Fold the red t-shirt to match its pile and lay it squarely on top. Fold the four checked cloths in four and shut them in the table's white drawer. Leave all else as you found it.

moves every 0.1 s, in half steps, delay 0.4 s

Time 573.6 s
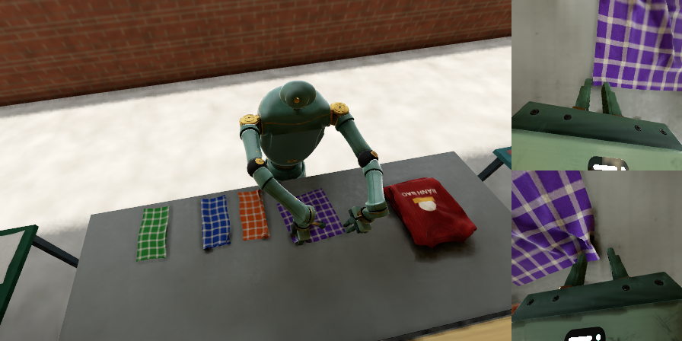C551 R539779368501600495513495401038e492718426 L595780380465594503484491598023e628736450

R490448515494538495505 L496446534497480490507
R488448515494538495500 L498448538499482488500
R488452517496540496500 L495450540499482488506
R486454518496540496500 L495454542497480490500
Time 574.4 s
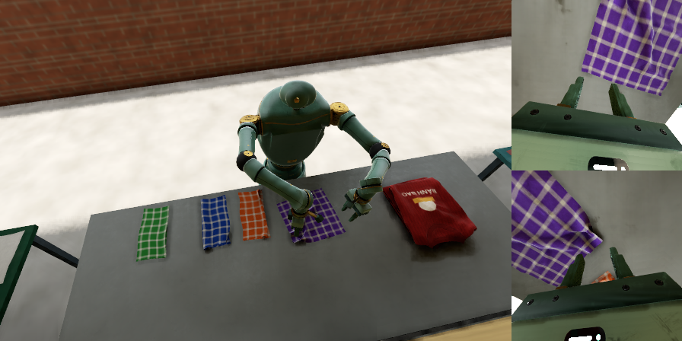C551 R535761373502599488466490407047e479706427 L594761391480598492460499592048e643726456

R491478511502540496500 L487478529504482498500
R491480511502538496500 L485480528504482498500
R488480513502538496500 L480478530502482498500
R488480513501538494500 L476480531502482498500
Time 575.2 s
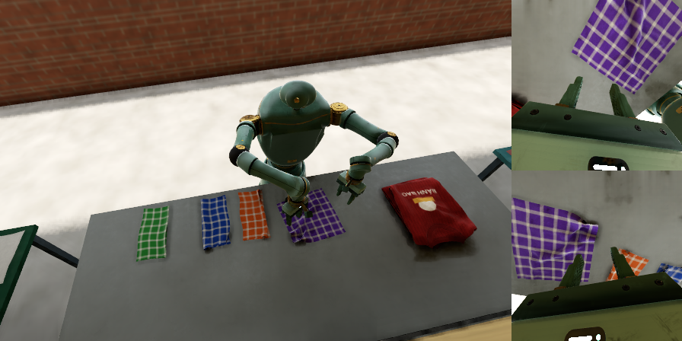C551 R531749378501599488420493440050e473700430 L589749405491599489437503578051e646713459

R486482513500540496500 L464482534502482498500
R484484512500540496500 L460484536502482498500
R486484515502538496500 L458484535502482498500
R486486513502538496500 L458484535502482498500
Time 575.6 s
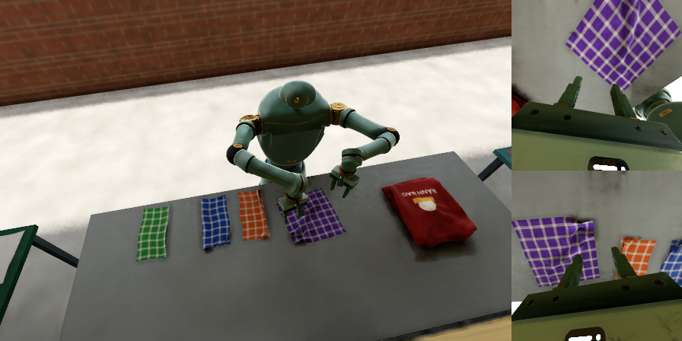C551 R528746381501599489407497465053e471698430 L583746411494599489427503568054e643707459

R484486512502538496500 L458484535502482496500
R484486512500538496500 L455486537502482498500
R484486514500538496500 L455486537502482498500
R488488513500532496500 L462490532502486498500
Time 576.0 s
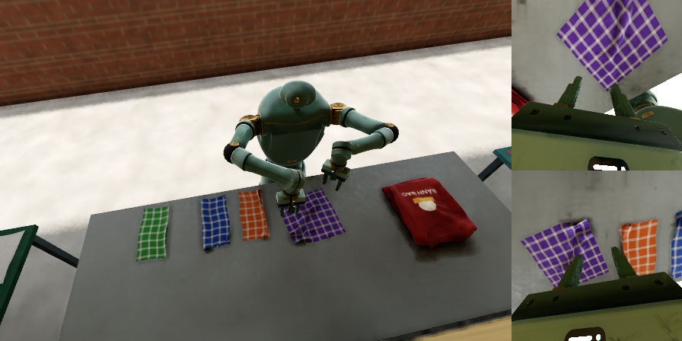C551 R525743383500599490400500493053e468697431 L575743418498599490419504558054e639699458

R493492509502522496500 L473492523502490498500
R496496504502512498500 L486496513500494500500
hold
hold
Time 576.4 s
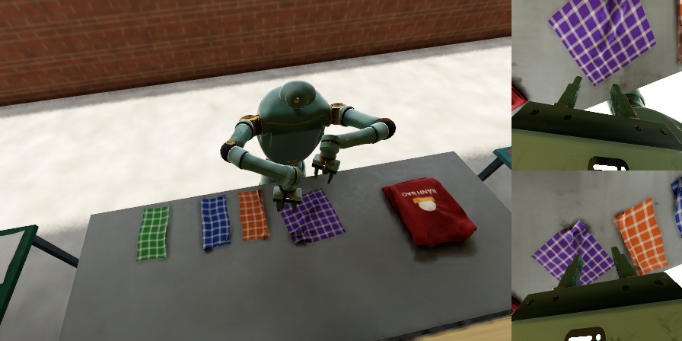C551 R522740386501600491402503520053e464697433 L566740426501600491412505547054e632692458

hold
B500500501
B501498508
B503495521
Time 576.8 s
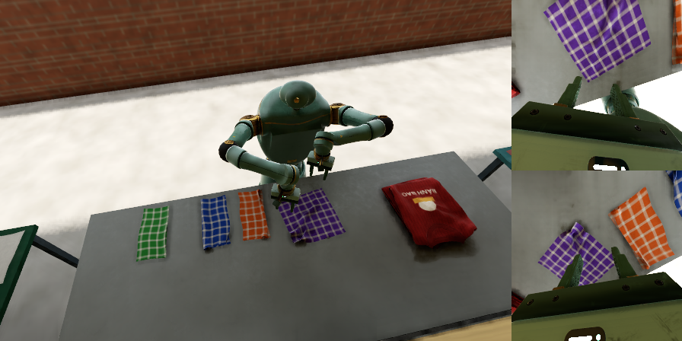C551 R522740386501600492404503528053e464697433 L563740428502600491410505543054e631691458

B505491537
B507488551
B509485562
B510483569
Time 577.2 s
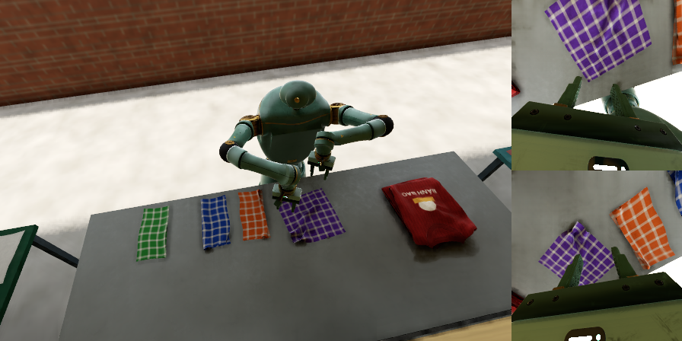C551 R526740385502600492403504524053e466697430 L567740428502600492408505540054e632691460

B510482574
B511482574
B511483572
B509485565
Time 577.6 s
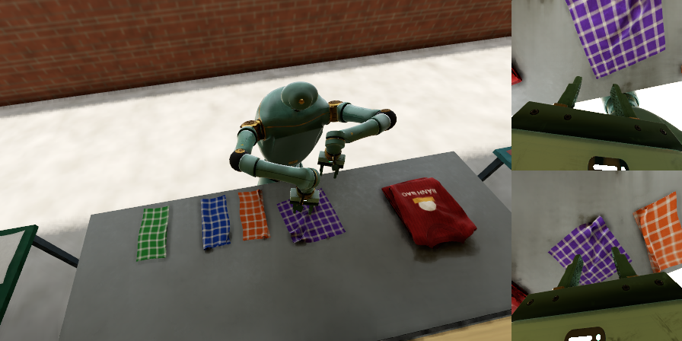C551 R547740381503600492400503508053e481697415 L579740430503600492403505525054e639691473

B507487555
B506490541
B504493527
hold
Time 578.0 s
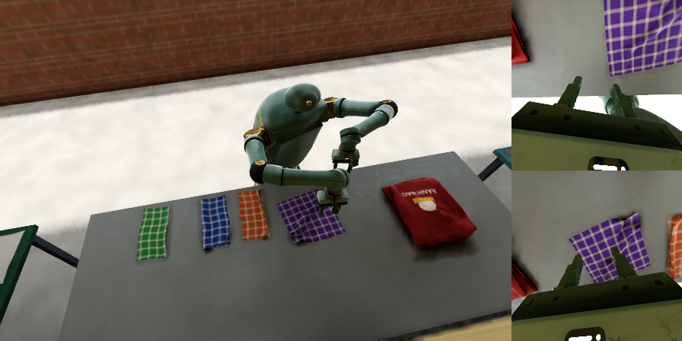C551 R574740380504600493401503488053e502697401 L596740435505600493400505505054e646691489

hold
hold
hold
hold
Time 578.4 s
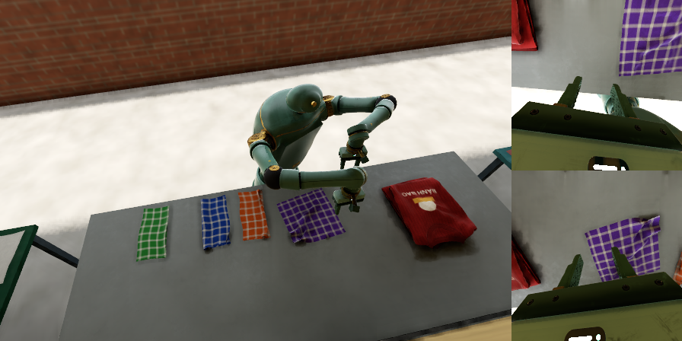C551 R585740382505600493402503479053e512697396 L602740438505600493400505496054e647691496

hold
R498500502 L496500502
R494506499 L484506498500498500500
R486514496502498500500 L468514494502496500500
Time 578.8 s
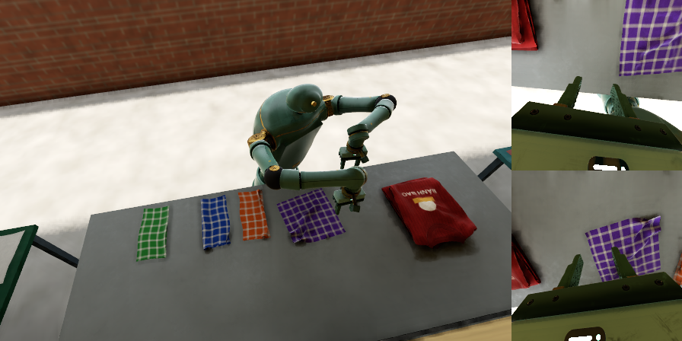C551 R584740382505600493402503479053e511697396 L602740438505600493400505496054e647691496

R479522494 L449522490502494502500
R473528493502498502500 L433528488502492502500
R471532493502496502500 L427532490502490502500
R471532493504496502500 L425532489502490502500
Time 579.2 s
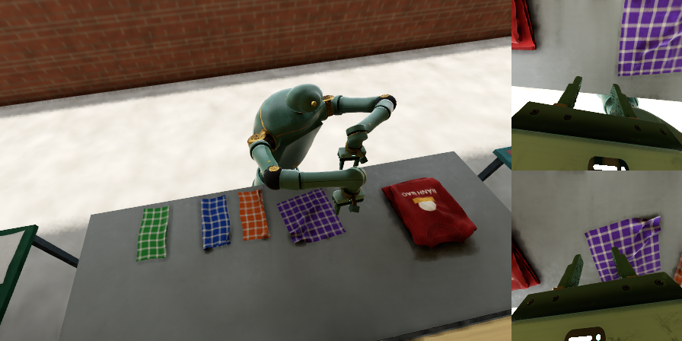C551 R583741381505600494402503479053e510698395 L598741438505600494400505495054e645691494

R469532492504496502500 L425532487502490504500
R469532492 L425532487502490504500
R471534493502496502500 L425534487502490502500
R471532491504496502500 L425532487502490502500
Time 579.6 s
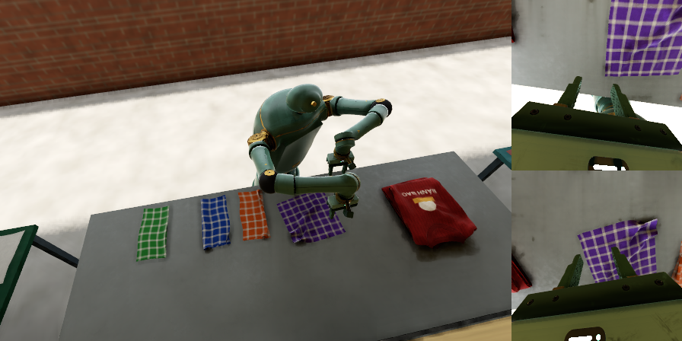C551 R577749379503600496403502477053e505701393 L582749435504600496401504488054e636691486

R469532490 L425532485502490504500
R471532493502498502500 L427532488500490504500e446522464
R471532493502496502500 L425534487500490502500e443526467
R471532493504496502500 L429532488502490502500
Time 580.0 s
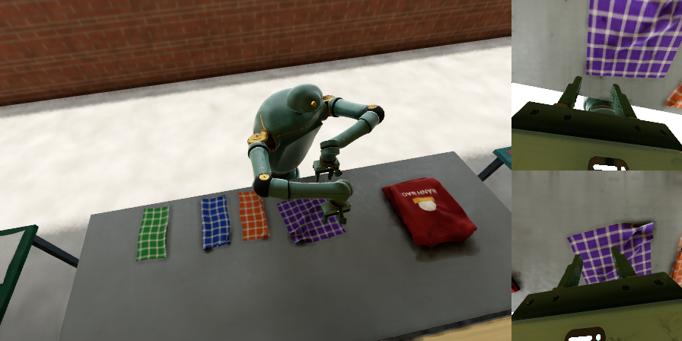C551 R571755377502600497403502474053e500705392 L568755432503600498402502481054e625693477

R475524493 L441524489502492502500
R482520496 L457518493
R492508497500500502500 L478508495498498502500
L492502499
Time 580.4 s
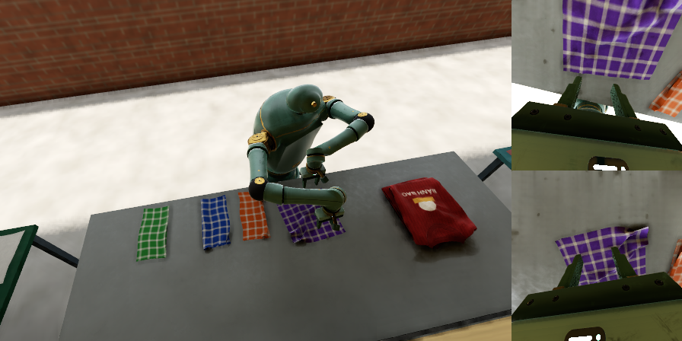C551 R565762375501600499404501472053e494709391 L553762429501600500403501474054e613697470

R500498502
hold
R500502502 L500500502
R500510502 L500510502
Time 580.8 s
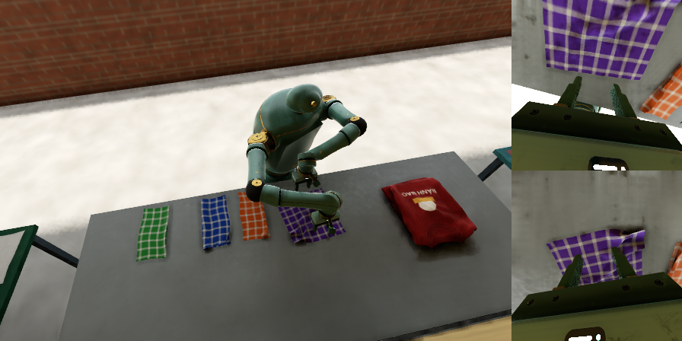C551 R563765375500600500404500472053e493710390 L547765428501600500404500472054e608699468

R500522502 L502524500500498500500
R500538504 L502540498
R502548504500502498500 L502550498502498500500
R501554506 L502554500500496502500
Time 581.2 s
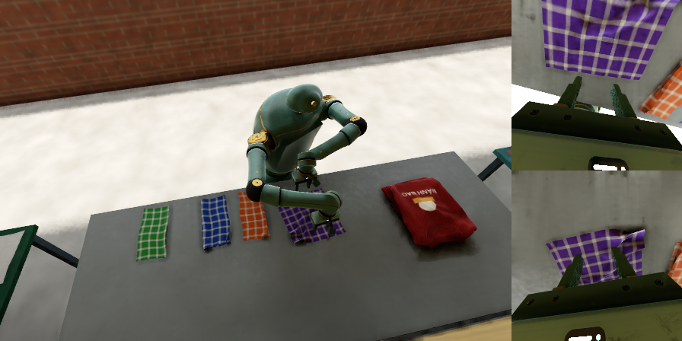C551 R563765375500600500404500472053e493710390 L547765428500600500404500472054e608700468

R500554504 L502554500
R500556504500502500500 L502554500500496500500
R500554502 L500554500
R500544502 L500544500500498500500
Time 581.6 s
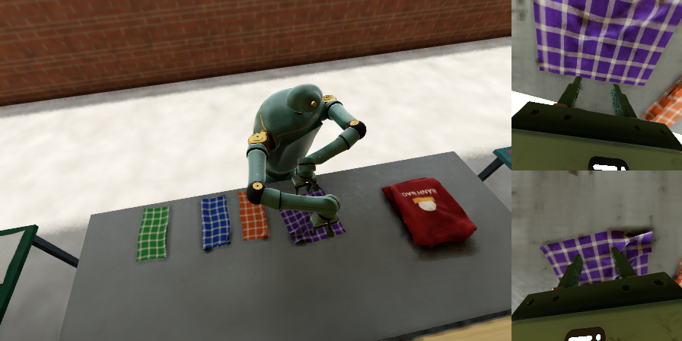C551 R563776375500600500404500473053e493716389 L548777428500600500405500469054e608705466

R500530502 L500532502
R500514502 L500516502
hold
hold
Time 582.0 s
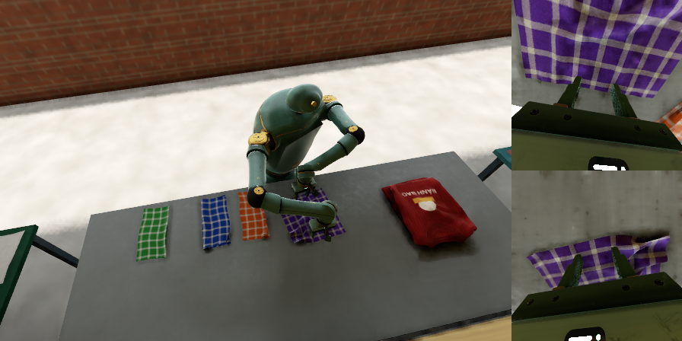C551 R563786376500600500403500474053e493721389 L548786428500600501405500468054e608712465

hold
R500500502
R500502502 L500502500
R500504500
R500506500 L500504502
R498506502500500500492 L500504502500500500494
L500504500
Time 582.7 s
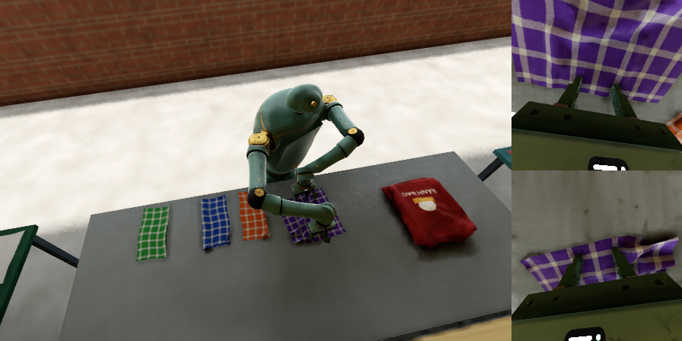C551 R563788376500600500403500474053e493723389 L548788428500600500405500468054e608713464

L500504500
R500504500
R500504500500500502494 L502504500500500500491
hold
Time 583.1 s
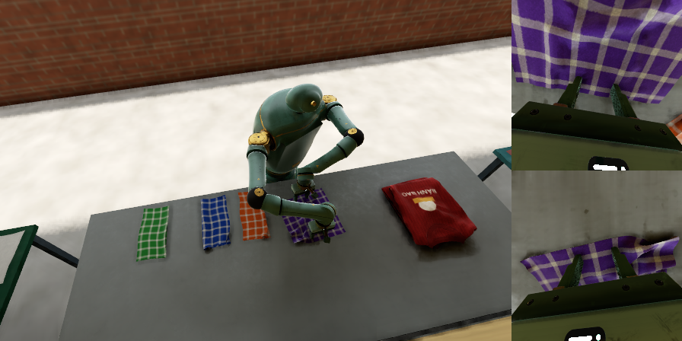C551 R563788376501600500403501474046e493723389 L548789428500600500405500468048e608714464

L500504500500500500503
R498506500
R498506500500500500495 L500502500500500500492
R498504500
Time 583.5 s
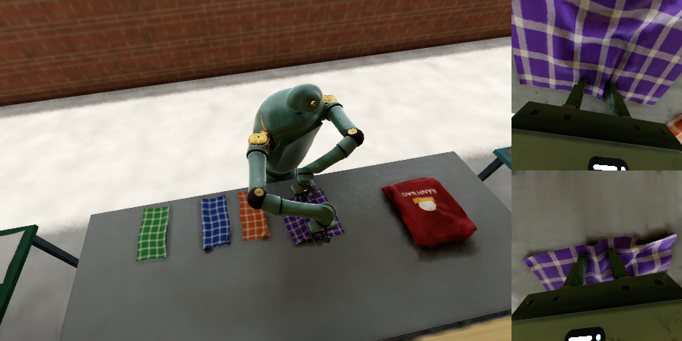C551 R563788376500600500403500474040e493723389 L548789428499600500405499468039e608714464

L500504500
hold
R498506500500500502493 L500504500500500500494
hold
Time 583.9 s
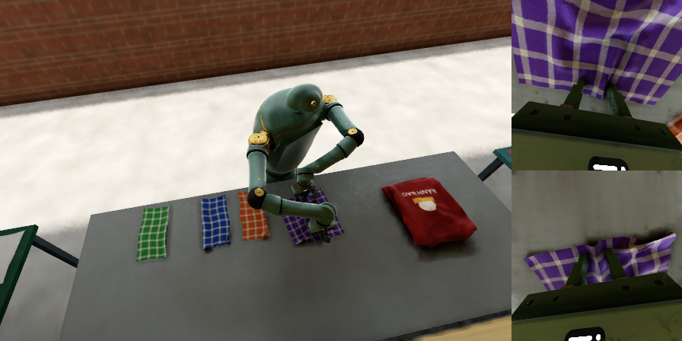C551 R563788376501600500403501474035e493723389 L548789428499600500405499468034e608714464

hold
R498504500
R498504500502500500495 L500502500500500498494
hold
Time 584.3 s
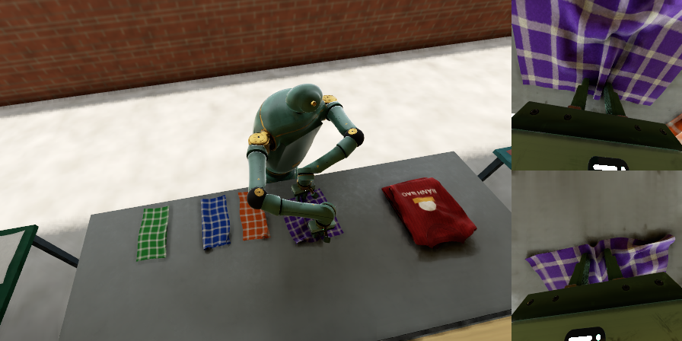C551 R563788376501600499403500474028e493723389 L548789428499600500405499468028e608714464

R498506500 L500504500
hold
R498506500500500502493 L502504500500500500494
hold
hold
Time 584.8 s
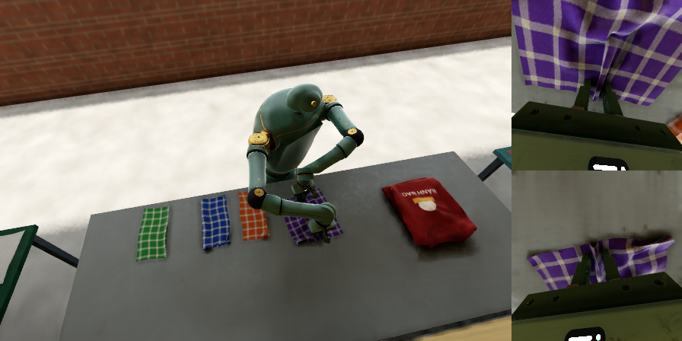C551 R563788376501600500403501474023e493723389 L548789428500600501405500468022e607714464

R498504502500500500500
R498504502500500500494 L500504500500500500494
R500506500
hold
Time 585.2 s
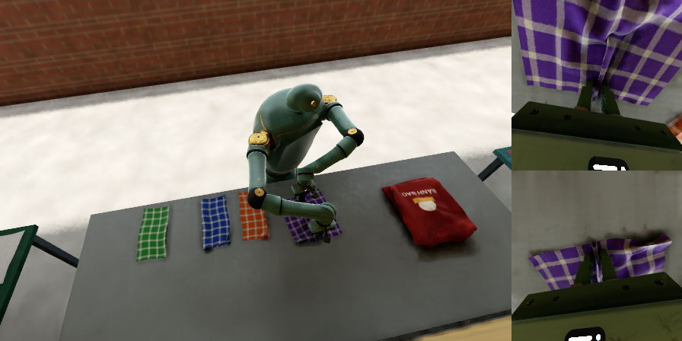C551 R563788376500600500403500474016e493723389 L548789428500600501405500468016e608714464

hold
R498504500500500500497 L500502500500500500497
L500504500
R498506500500500500504
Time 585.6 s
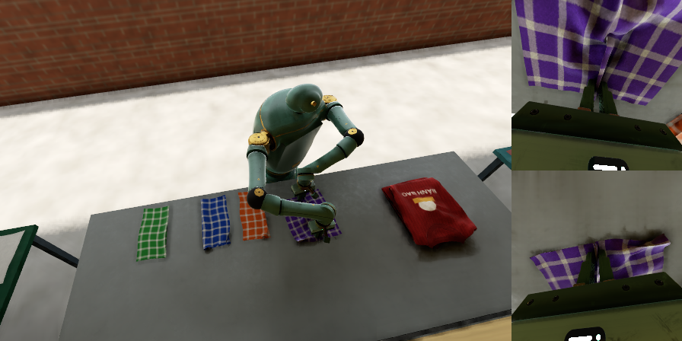C551 R563788376501600500403501474010e493723389 L548789428499600500405500468010e608714464

hold
R500504500500500502495 L500504500500500500495
hold
R500506500
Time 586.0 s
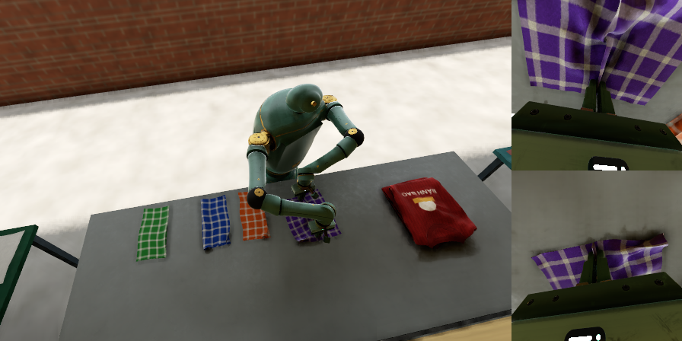C551 R563788376501600500403501474005e493723389 L548789428499600500405499468005e608714464

hold
hold
R498504500
hold
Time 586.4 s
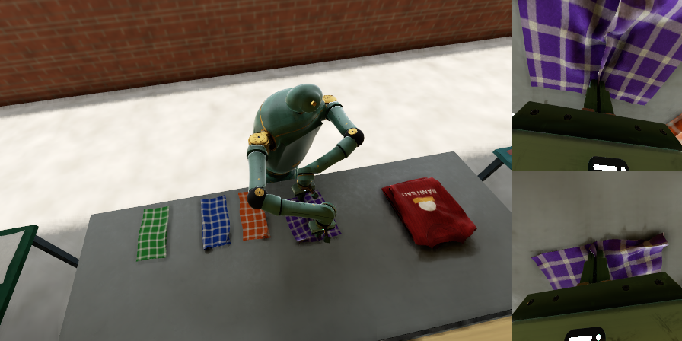C551 R563788376500600500403500474003e493723389 L548789428499600500405499468002e608714464

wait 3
R498496500 L500492500500502498500
R498484500 L502480500
R500466500500498500500 L500462502498504500500
R500452500 L500450504498506500500
R498446500 L500446504500506498500
R498448500 L500446504500506498500
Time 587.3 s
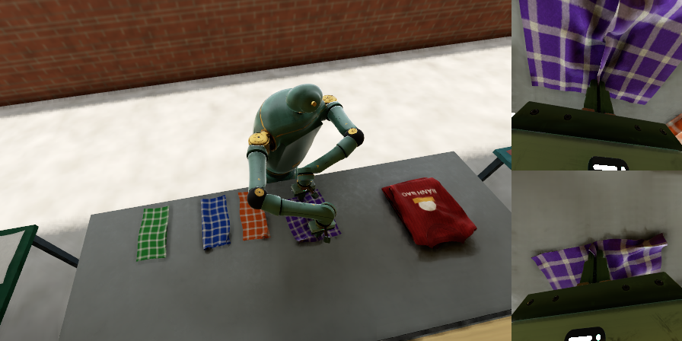C551 R563787375500600500403500474003e493722389 L548787427500600500405500468002e608713465

R496448502 L500446504500506500500
R494446503502502500500 L499446508
R491446505502504500500 L497448510500504500500
R489448509500504502500 L492448513500504500500
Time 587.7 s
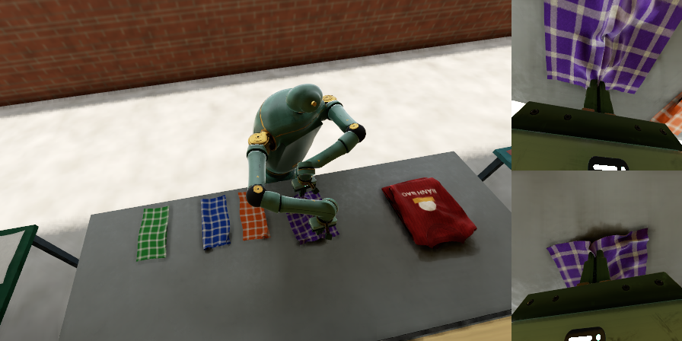C551 R563776375500600500404500473003e492717389 L548775428501600499404500473002e608706466

R484450512500504502500 L492450517500504500500
R480452516500506500500 L492454521502506500500
R473462521500508500500 L487462525502508498500
R465474526500510500500 L482472530500510498500
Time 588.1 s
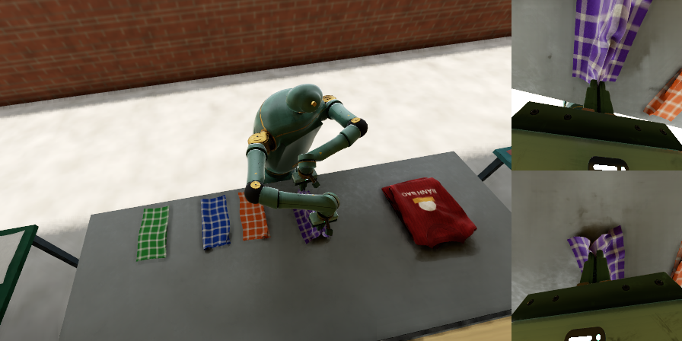C551 R561766376500600500403500475003e491711390 L547766430500600499403500475002e609699468

R458482529500512500500 L478484536500510500500
R458488529502510500500 L476490533500510500500
R465494526502508502500 L479494528500508500500
R474498519 L486496520500506500500
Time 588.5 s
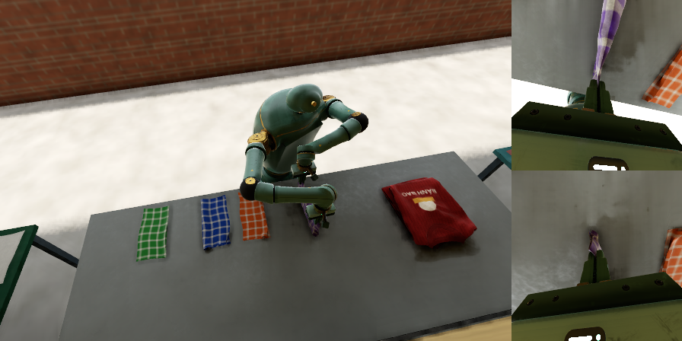C551 R556758380500600500402500480003e485708391 L545758435501600500402501480002e608693470

R487498511500502500500
L498500504
hold
hold
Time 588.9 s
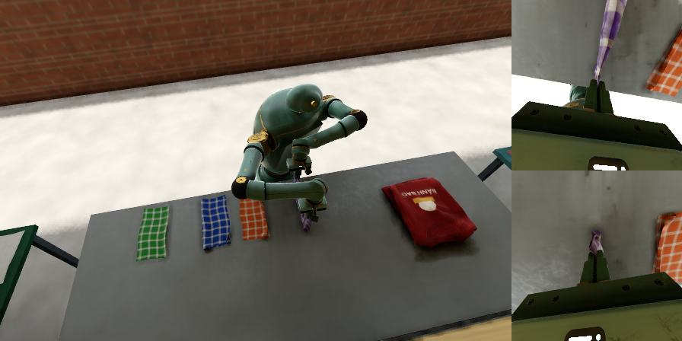C551 R548757386500600500401500486003e477708393 L541756441501600499401501486002e607691471

hold
hold
hold
hold
